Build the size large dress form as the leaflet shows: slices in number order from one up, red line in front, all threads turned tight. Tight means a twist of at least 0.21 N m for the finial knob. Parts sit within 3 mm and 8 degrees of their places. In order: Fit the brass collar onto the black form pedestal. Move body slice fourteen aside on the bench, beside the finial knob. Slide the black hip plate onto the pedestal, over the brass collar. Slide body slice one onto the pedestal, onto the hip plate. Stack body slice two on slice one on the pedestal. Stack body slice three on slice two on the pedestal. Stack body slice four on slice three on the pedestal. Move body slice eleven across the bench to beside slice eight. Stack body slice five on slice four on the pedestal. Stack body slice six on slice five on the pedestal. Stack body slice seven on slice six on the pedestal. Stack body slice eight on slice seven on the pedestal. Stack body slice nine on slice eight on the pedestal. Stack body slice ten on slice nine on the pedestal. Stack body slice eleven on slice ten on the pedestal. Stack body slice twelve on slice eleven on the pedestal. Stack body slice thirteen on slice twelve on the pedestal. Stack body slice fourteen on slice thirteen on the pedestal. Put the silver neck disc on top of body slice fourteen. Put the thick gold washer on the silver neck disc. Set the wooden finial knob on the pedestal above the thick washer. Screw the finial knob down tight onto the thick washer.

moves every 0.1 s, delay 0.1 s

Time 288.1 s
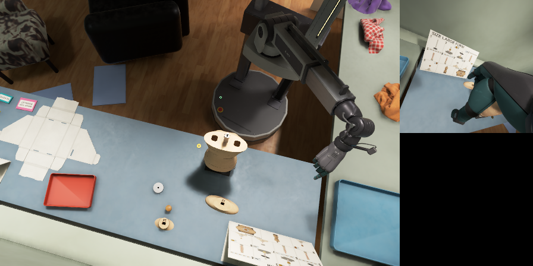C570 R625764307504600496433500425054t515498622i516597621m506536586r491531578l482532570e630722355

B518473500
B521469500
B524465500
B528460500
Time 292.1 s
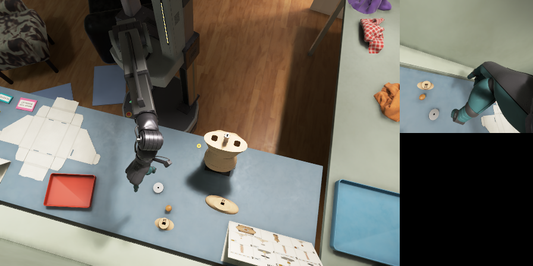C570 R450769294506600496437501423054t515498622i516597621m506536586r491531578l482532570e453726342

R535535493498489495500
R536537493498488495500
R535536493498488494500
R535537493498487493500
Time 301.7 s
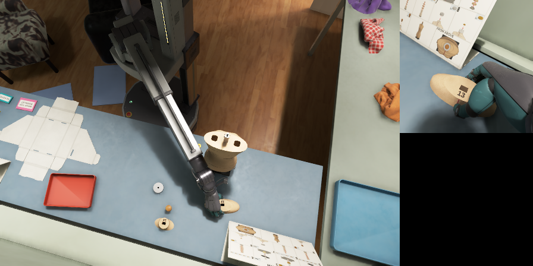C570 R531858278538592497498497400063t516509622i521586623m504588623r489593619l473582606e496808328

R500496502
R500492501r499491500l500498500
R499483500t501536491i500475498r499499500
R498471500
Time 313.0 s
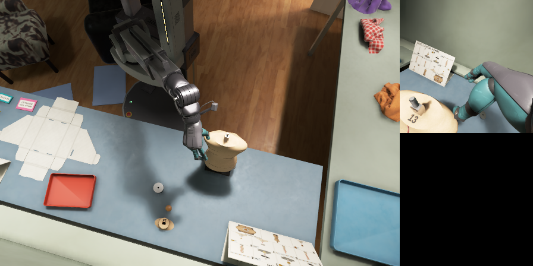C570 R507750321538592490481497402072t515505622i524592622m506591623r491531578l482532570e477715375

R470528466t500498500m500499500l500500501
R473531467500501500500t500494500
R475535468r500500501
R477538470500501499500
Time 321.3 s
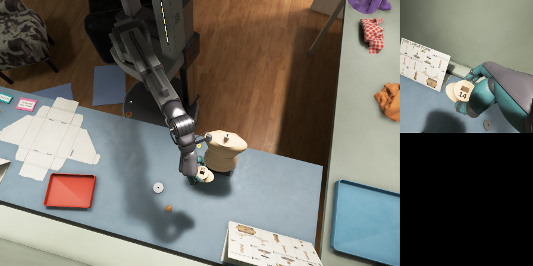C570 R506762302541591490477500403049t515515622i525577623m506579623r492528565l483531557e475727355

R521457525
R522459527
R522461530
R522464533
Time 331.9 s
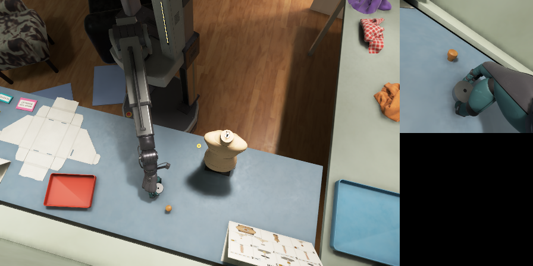C570 R448859299517598495478499403050t515515622i524577623m507581623r491531578l482532570e436803353

Rt501509499i499492499m499496499r500500498l501500499
Rt502527494i498486497m499488496r500499496l501499496
Rt503539488i498479495m499480493l502499496
Rt503536489i498478495m499484495r500499496l502499496
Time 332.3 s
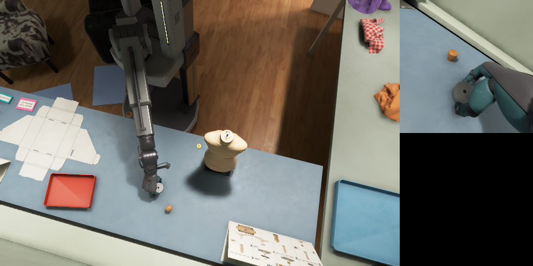C570 R448859299517598495478499403046t515514622i524574623m506576622r491531577l482532569e436803353

Rt503536488i497476494m499483495r500499496l502500496
Rr500499496l501500496
Rr500499496l501499496
Rr500499496l501499496
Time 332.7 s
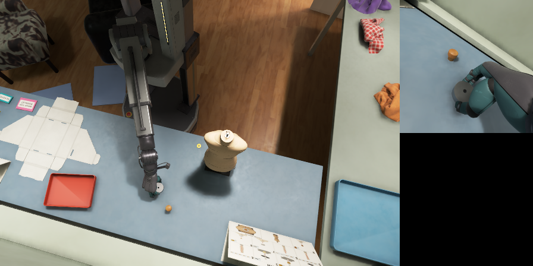C570 R448859300517598496478500403044t515516622i524573623m506575622r491530573l483531563e436803353

R499501500r500499496l500500496
R499497500r500499496
R498490500r500499496
R498482500t503533489i498478495m500485496r500500496l500500499
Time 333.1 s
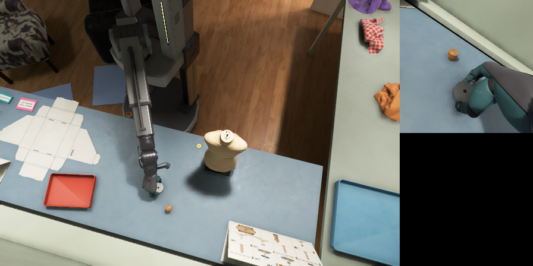C570 R448859300517598496478500402044t515516622i523574623m506575622r492529568l483531558e436802353

R501472501t501526493i499481497m500489498r500500496l500500499
R506461502t502527492i499480496m500488497
R513455505t502531490i498478495m500486496r500500497
R521454508t503534488i497476494m500483495
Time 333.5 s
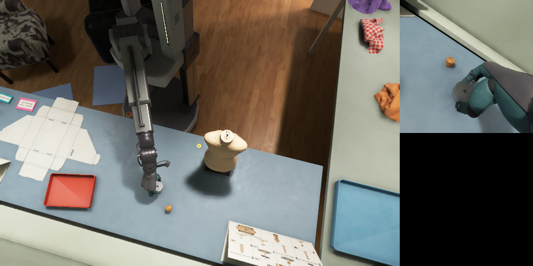C570 R449847300517598496478500403044t514515622i525574623m506576623r492528565l483531556e437793354

R526456511t504536488m500482495r500501498
R528455513
R527456514l501500501
R525455515
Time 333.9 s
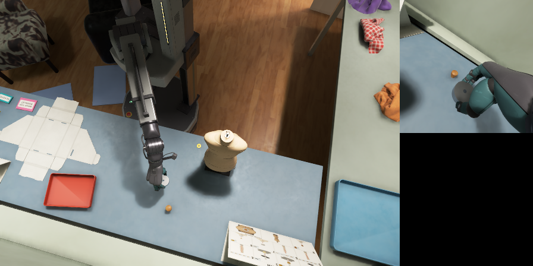C570 R460828305517598496478500403044t514515622i525573623m507575623r492529564l483531556e446776359

R522454515
R521452516
R520452516t506536487
R518452515
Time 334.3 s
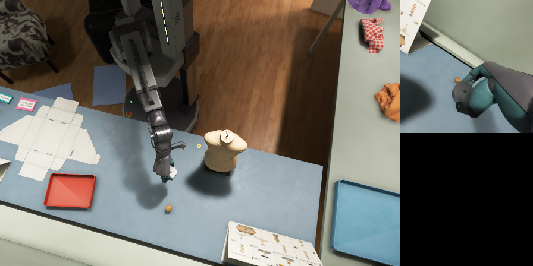C570 R470808312517599496478500403044t514515622i525573623m507575623r492529564l483531556e454760365

R518451515
R518452515
R518452516
R519452516
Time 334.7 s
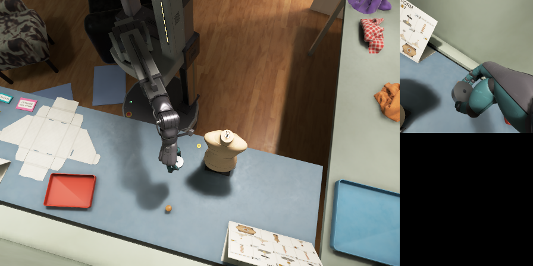C570 R479787319517598496478500403044t515515622i525573623m507575623r492529564l483531556e461743371

R520453516
R522454516
R525456517
R528458517
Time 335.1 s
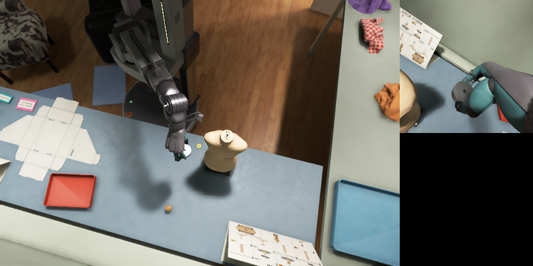C570 R488767326517599496478500403044t516515622i525573623m507575623r492529564l483531556e469726377

R532461517
R536463516
R537468514
R535472512
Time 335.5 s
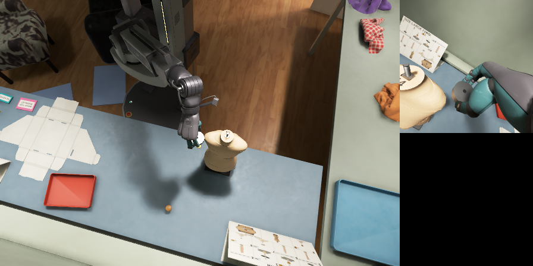C570 R502750334517599496478500402044t516515622i525573623m507575623r492529564l483531556e481712382

R529477508501500499500
R519481504
R509487501500500499500t504537487i496476494m499484495
R502493500
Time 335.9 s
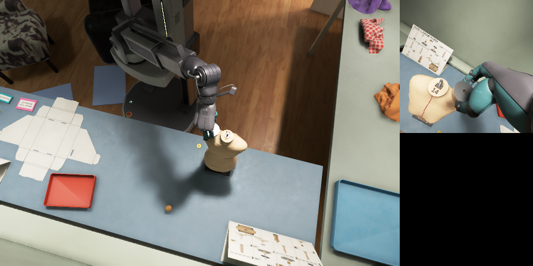C570 R515740338517599496478500403044t516515622i525573623m507575623r492529564l483531556e493702384

R500497499
hold
hold
hold
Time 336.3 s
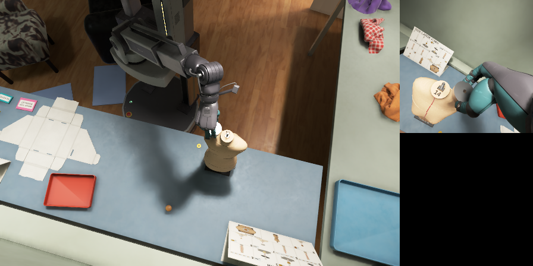C570 R516738338517598496478500403044t516515622i523573623m506575623r492529564l483531556e494701384

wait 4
R497499500
hold
hold
hold
R505496498500500501500
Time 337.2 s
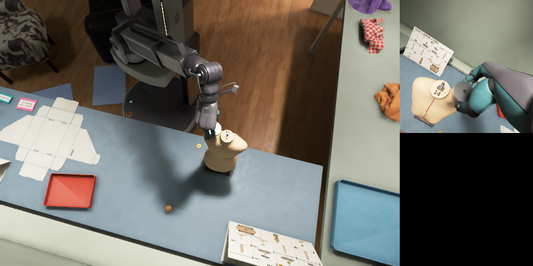C570 R516738338517598496478500403044t516515622i523573623m506575623r492529564l483531556e493701384

R512493496499500501500
R521495494498500502500
R525498493498501502500t503537487
R522501493
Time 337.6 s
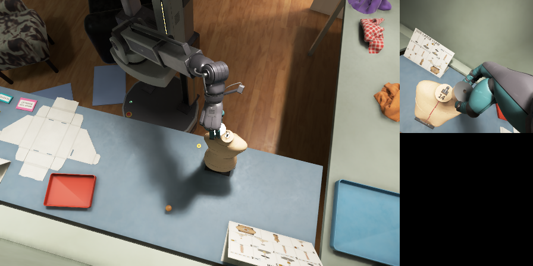C570 R521736337515599495478498403044t516515622i523573623m506575623r492529564l483531556e499699383

R515503495499500500500
R506504498
R500505499
R498505500
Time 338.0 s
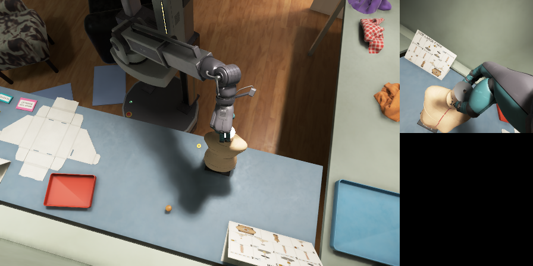C570 R529738335514599493477497403044t515515622i523573623m506575623r492529564l483531556e507701381

R498506500
hold
R499507499
hold
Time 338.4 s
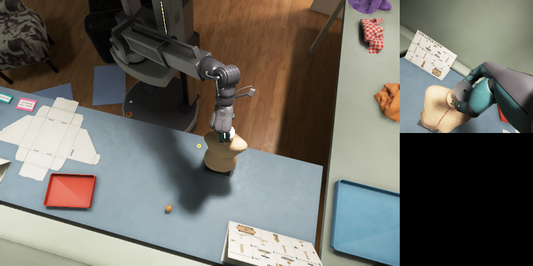C570 R529738335515599493477496403044t515516622i523574623m506575623r492529564l483531556e507702381

Ri498477495m499482494
hold
hold
R499502499
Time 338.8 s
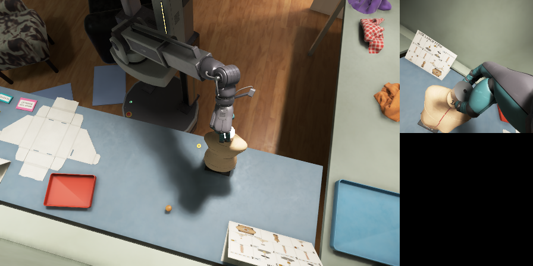C570 R529738335515599493477496403044t515516622i524574623m506575623r492529564l483531556e507702381

R499499499
hold
R498501499
R497503499
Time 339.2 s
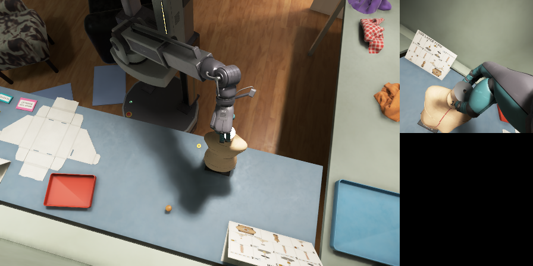C570 R529738335514599493477497403044t515516622i524574623m506575623r492529564l483531556e507701381

R497506499
R498506499
R498507499
hold
hold
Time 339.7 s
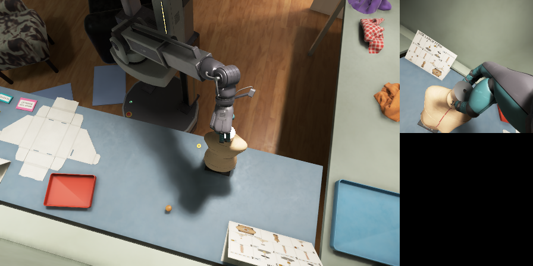C570 R529738335515599493477497403044t516516622i524574623m506575623r492529564l483531556e507702381

R499502499
R498498499
R498499501
R498501503
R498503503
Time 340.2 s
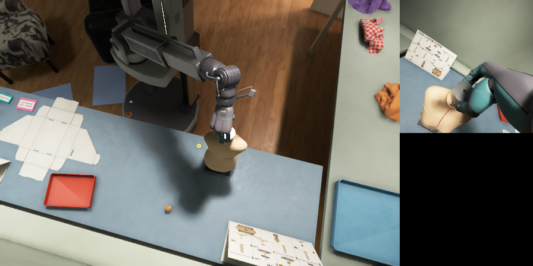C570 R529738335514599493477497403044t516516622i524574623m506575623r492529564l483531556e507701381

R498505501
R498504499
hold
R498500500
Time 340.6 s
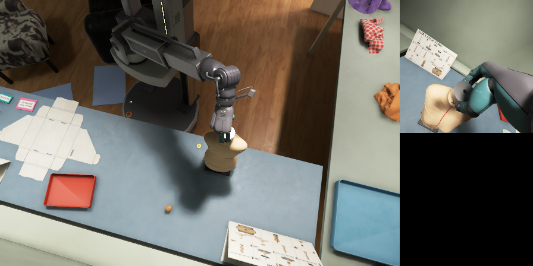C570 R529740335514599493477497403044t516516622i524574623m506575623r492529564l483531556e507703382

hold
hold
hold
R498505500
R498511500
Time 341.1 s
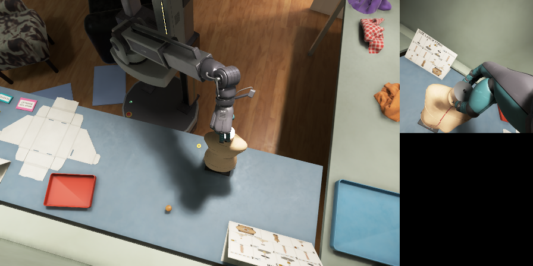C570 R529740335514599493477497403044t516516622i524574623m506575623r492529564l483531556e507703382

R498513500
R498512500t502528492i498483497m500487496
R498508500t501510498i499494499m500495499r500500499
R498504500t500499500i500501500m500501500r500500499l500500499
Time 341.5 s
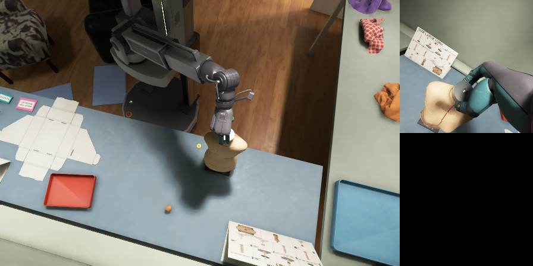C570 R529745335514599493477497403044t516516622i524574623m506575623r492529564l483531556e506707382

Rr499500500l499500500
Rt499499500r499500500l500500501
Rt499499500i499500500m500501500r500500501l500500501
Rt500497500i500502500m500503500r501500500l501500500
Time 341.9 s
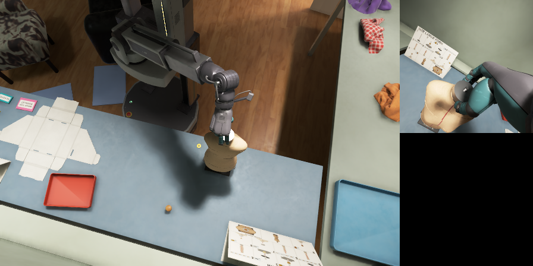C570 R529747335514599493477497403048t516514622i524576623m506577623r492529564l482531556e506708382

Rt499495499i500507499m500507499r500500503l500500502
Rt499495499i500511499m500509500r500499505l501499506
Rt499497500i500508500r499501509l500501510
R498499499m500503500l500501506
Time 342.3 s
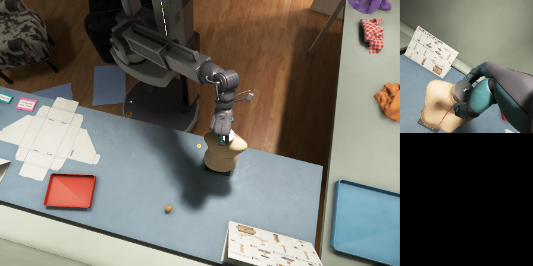C570 R529747336514599493477497403059t515509622i524583623m506583622r492529567l483531558e506709382

R498498499t500501500i500499500r500502505l500501504
R498495500i500499500m500499500r500502504l500501502
R497490500t500501500l500501506
R496485500
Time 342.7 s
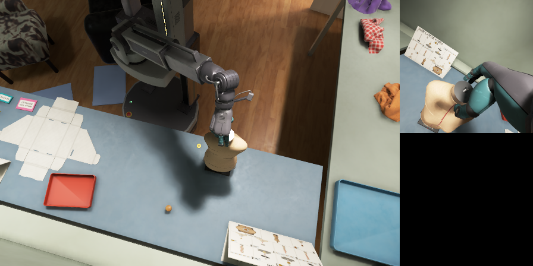C570 R529746335514599493477497403062t515509622i524585623m506586623r492530575l483531565e506708382

R496480501r500500501
R495475501
R495477501
R496484501
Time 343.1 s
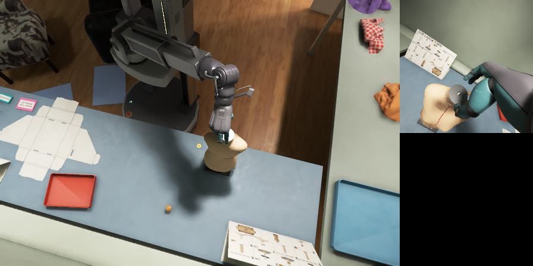C570 R527738336514599493477497403062t515509622i524586623m506586623r492531578l482532570e505701382

R497490500
hold
hold
hold
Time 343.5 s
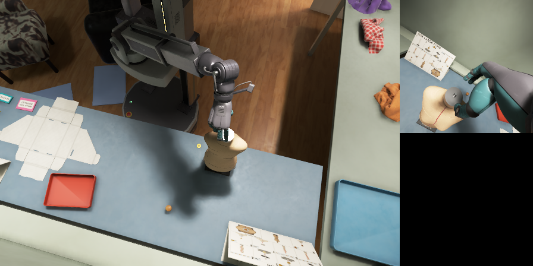C570 R527733336514599493477497403062t515509622i524586623m506586623r492531578l482532570e505697382

Rt500499500i499501500m500498500
Rt500494501i497506499m499488498
Rt500488501i494512497m499472490
Rt500484500i494515496m500460476
Rt501486499i495512496m501464469
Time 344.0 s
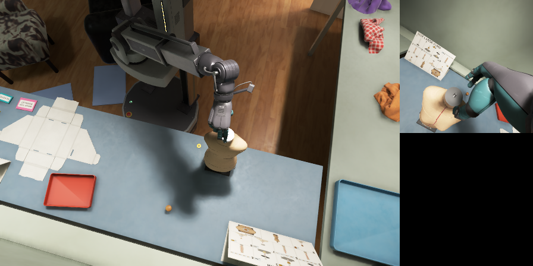C570 R527733336514599493477497403064t515501623i520594621m505566618r492531578l482532570e505697382

Rt500491499m501480480
Rm501493490
Rm500497493
R498499500t500501500i499499500
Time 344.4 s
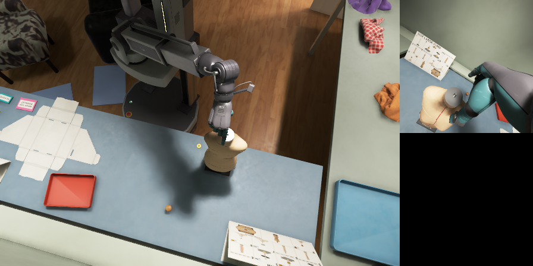C570 R527733336514599493477497403066t515490622i516603619m506539593r492531578l482532570e505697382

R495498502t500505500i499496501
R490496505500501500500t500508500i499493502
R481506510501503500500t500510500i500491503
R472521514501504501500t500510499i500491502
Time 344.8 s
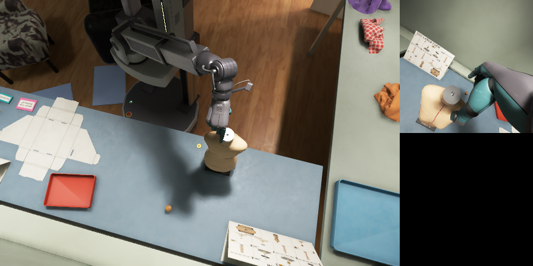C570 R524733338514599493476497403057t515496622i515598620m506537587r492531578l482532570e504696384

R466531517501505501500t500510495i500492498
R462534519501505501500t500511488i500491492
R462536519502506502500t500510487i500491488
R465538519502507502500t501510489i501490486
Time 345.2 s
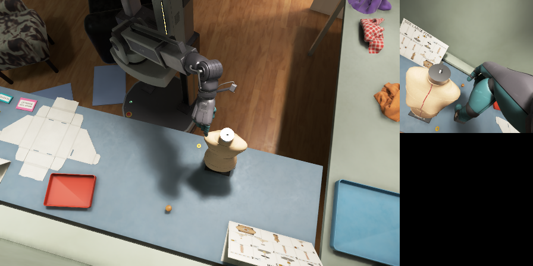C570 R510746346513599493469498405037t515510615i515587617m506537587r492531578l482532570e493707391

R473543516502507502500t502509493i502490491
R480549514502507502500t501505497i502490495
R487552511502507502500t501505498i501497499
R492553509502507502500t500504498i500497499
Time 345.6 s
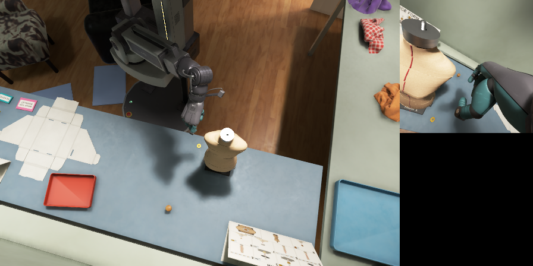C570 R499766352509599495459499409022t517519606i517574606m506536587r492531578l482532570e485723398

R496553508502507502500t500503499i500496498
R498554507502508502500t500500499i500499500
R499554506501508502500t500501500i500499500
R499553505501507502500t501508498i501493498m501499497r500499497l500500499
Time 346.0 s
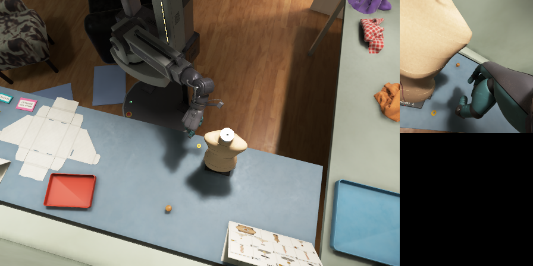C570 R498790356506600496449500414018t517522605i517572605m506536587r492531578l482532570e487743400

R500554505502506501500t500501500i500499500m501500500r500500499l500500501
R501554505502506501500
R502553504502506501500m500501502r500500501
R502554504501506501500
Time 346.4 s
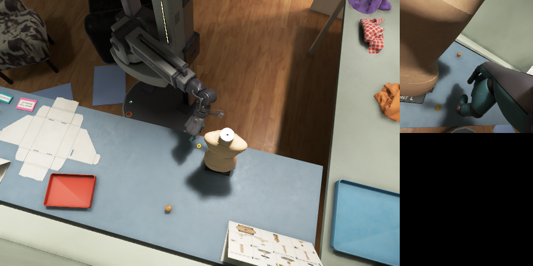C570 R499814358503600498441500419015t517524604i517571605m507536586r492531578l482532570e490762401

R502554503501506501500i500501500
R502554503501505501500
R502550502501504501500
R501546502501504501500
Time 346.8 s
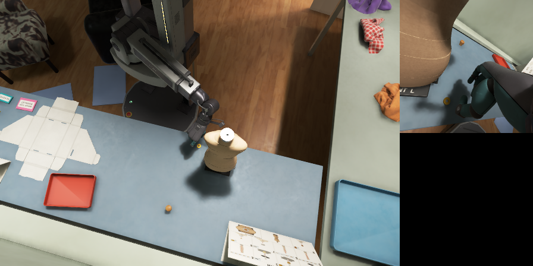C570 R500838360501600499435500424017t517523605i517572605m507537587r492531579l482532570e495781400

R500537501501503500500
R499525501
R499513500501501500500
R499505500
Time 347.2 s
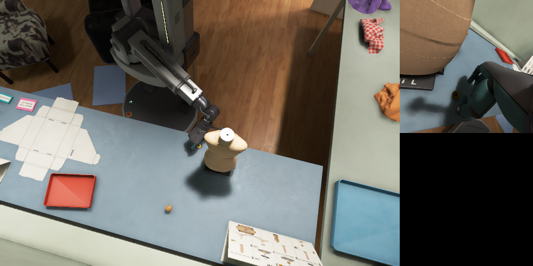C570 R500852360500600499432500427017t517523605i517572605m507537587r492531579l482532570e497794399

hold
hold
hold
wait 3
R500506500
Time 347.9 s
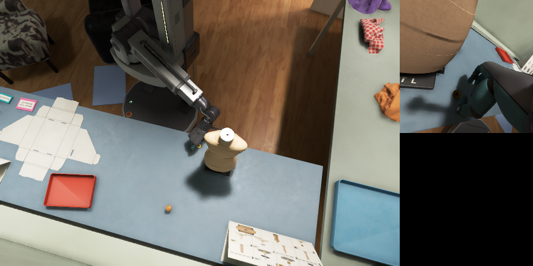C570 R500853360500600500432500427017t517523605i517572605m507537587r492531579l482532570e497796399

R500512501
R499516501
R498518501
R499516501
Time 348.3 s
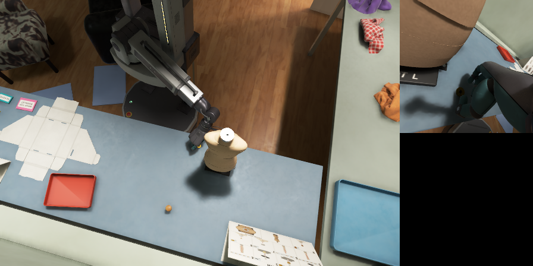C570 R500858361500600500432500427017t517523605i517572605m507537587r492531579l482532570e498799399

R499512500
R499510500
R499508500
R499505500
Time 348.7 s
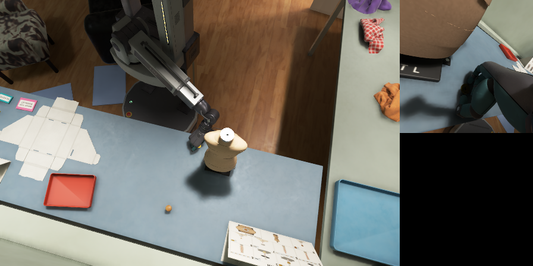C570 R500864361500600500431500427017t517523604i517572605m507537587r492531579l482532570e498805399

hold
Rt501504500i500498501
Rt501507500i501494501
Rt501510500i501491501
Rt500503500i500500501
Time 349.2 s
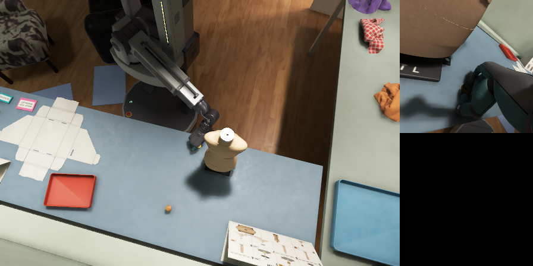C570 R500864361500600500431500427011t517527604i518570604m507537587r492531579l482532570e498805399

Rt500501499i500499500m500499497r500500497l501500498
Rt500502498i500498499m500498496r500499496l501499496
Rt500502499m500498496r500499496l502499496
Ri500497500m500498496r500499496l502499496
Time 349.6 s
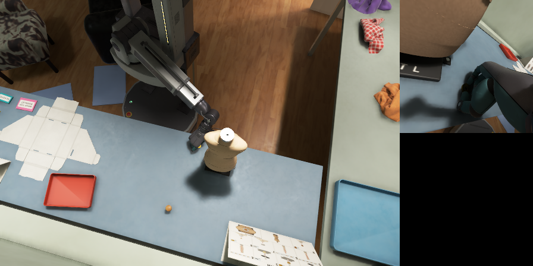C570 R500864361500600500431500427005t517531603i518566603m507535584r492531576l482531568e498805399

Rt500502500i500497501m500498496r500499496l502500496
Rm500498496r500499496l501499496
Rt500503500m500499496r500499496l501499496
Rt501504499i501496500m500499496r500499496l500499496
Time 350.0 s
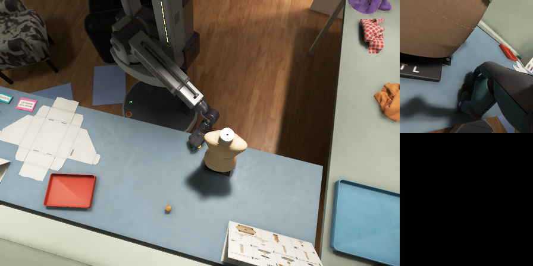C570 R500864361500600500431500427003t517532603i518565603m507533580r492529572l484530563e498805399

R499500500m500499496r500499496
R499499500m500499496r500499496
R499498500i500497500m500499496r500500496l500501499
Rm500500497
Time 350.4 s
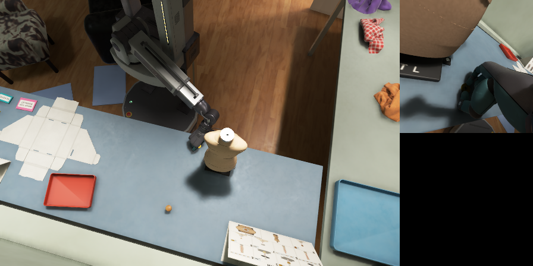C570 R500864361500600500431500427001t518532604i519564604m507532575r492528568l484530559e498805399

hold
Rt500504499i500496499m500501501r500501498l500501502
hold
R499498499t500505499i501496499m500500499r500500497l501500500
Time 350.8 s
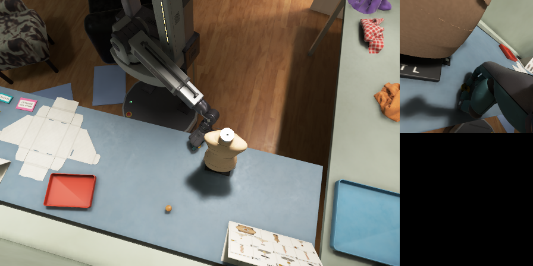C570 R500863361500600500432500427000t518532604i518563604m507532573r492529566l483531558e498805399

R499494500
R499486500t500506497m500500497l501500499
R499478500
R500468500500499500500
